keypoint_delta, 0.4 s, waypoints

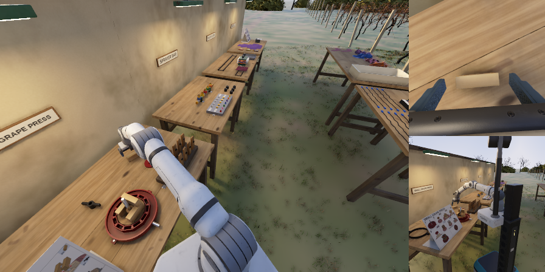R -492 759 707, -28 92 26, 69 0 73, 106. Base. Camera 844, 0 67 75, 100 0 0

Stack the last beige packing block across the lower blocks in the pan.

R499551501499499499498499501 B500500500
